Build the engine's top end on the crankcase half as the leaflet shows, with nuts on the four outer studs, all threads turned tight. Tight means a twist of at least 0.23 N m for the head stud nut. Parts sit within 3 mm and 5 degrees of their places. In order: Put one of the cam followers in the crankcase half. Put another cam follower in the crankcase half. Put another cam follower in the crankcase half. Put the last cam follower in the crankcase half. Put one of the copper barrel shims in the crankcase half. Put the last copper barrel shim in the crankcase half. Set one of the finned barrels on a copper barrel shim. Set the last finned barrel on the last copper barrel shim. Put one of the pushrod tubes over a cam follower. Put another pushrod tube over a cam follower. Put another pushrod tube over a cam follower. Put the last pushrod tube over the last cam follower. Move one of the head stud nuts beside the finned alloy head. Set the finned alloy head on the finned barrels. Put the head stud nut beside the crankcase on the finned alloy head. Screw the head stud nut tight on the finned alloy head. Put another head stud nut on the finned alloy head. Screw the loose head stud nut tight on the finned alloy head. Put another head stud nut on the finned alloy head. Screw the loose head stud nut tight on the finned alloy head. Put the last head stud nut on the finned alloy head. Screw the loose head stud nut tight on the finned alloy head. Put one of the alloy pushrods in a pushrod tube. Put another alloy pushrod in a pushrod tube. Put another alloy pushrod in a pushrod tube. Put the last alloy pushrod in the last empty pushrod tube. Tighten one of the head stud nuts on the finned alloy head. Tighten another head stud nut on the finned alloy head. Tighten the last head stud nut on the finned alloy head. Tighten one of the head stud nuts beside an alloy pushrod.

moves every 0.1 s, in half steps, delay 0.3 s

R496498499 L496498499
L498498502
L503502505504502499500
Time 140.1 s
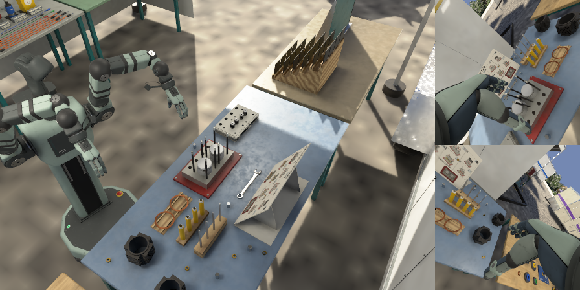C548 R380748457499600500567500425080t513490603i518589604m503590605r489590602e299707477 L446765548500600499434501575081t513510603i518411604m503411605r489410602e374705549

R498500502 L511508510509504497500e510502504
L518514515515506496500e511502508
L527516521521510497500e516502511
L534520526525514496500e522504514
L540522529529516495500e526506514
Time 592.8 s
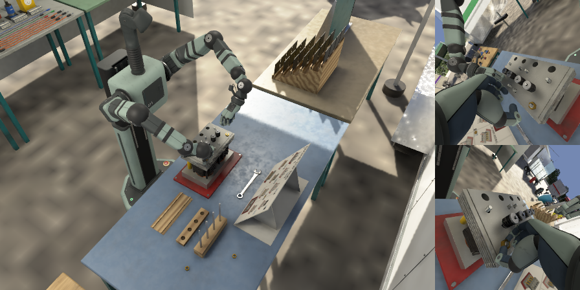C548 R479806510499600500522500598005t515526590i515551591m506536559r492534552e415726503 L506785549500600499572500569015t514480591i514442591m505463563r492466555e490719626

R496498501500610500500
R496498501498610500500m500500497r500501498
R498498502498608500500
R497500504500608500500
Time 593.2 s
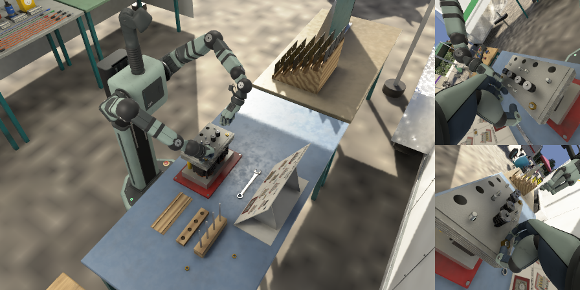C548 R479806510499600501579500561005t514526590i515552591m506536556r492534550e404716503 L505785548500600499572500569015t514480591i514442591m505463563r492466555e490719626

R497500504500610500500i502490495m500501499r500501499
R499500504500610502500
R499500504500596500500t501506498i501493497
R499498506500554498500t500502499i500499499m500499500r500499500
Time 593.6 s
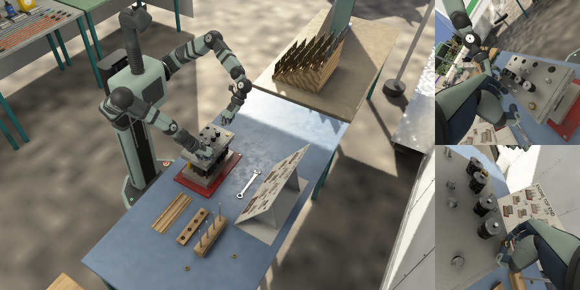C548 R479806510499600501598501482005t514526590i515552592m506536554r492535548e406707514 L505785549500600499572500569015t514480591i514442591m505463563r492466555e490719626

R499498504500516500500t500499500i500501500m500499501
R500500502500502500500
Rt501499500i500501500
R499498504t501499500i500501500
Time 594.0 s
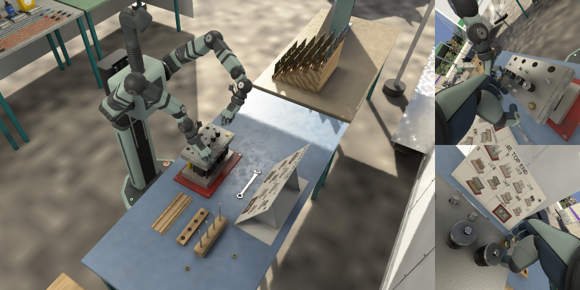C548 R479806510499600501574501433006t514526590i515552592m506537553r492535548e414706526 L506785549500600499572500569015t514480591i514442591m505463563r492466555e490719625

Rt500497501i499503500
Rt500497500i500502500
Rt500499500i500502500m500500502r500500502
Rm500500505r500499504
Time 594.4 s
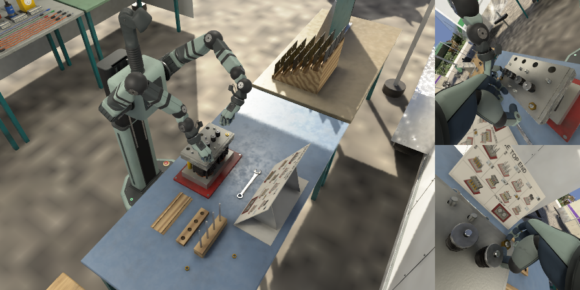C548 R479806510500600500574501433008t514524590i515553592m506536554r492534548e414706526 L506785549501600499572500569015t514480591i514442591m505463563r492466555e490719626

R496500499500486500500m500500505r500499505
R496500499500444502500m500500505r500500505
R498498500500408500500m500501504
R496498497502394500500r500500502
